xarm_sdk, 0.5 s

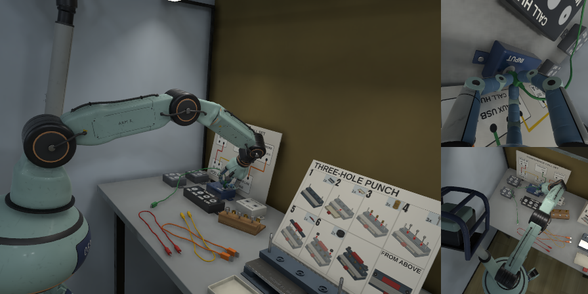R 538 395 66, -26 57 -78, -31 72 62, 11, tips 0 -11 144, 14 6 147, -13 6 147. Base. Camera 242 -911 539, 19 95 -23, 98 -18 7
arm.set_servo_cartesian([538.4, 395.5, 66.1, 141.5, -0.4, -156.2])
arm.set_gripper_position(67)
arm.move_thumb(0.0, -11.0, 144.0)
arm.move_index(13.8, 6.3, 146.8)
arm.move_middle(-13.3, 6.1, 146.6)
base.move(0.0, 0.0, 0.0)

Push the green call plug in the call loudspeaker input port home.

arm.set_servo_cartesian([537.6, 397.3, 74.2, 141.5, -0.4, -156.2])
arm.set_gripper_position(75)
arm.move_index(13.4, 6.7, 146.5)
arm.move_middle(-13.0, 6.5, 146.3)
base.move(-0.1, -0.2, 0.0)
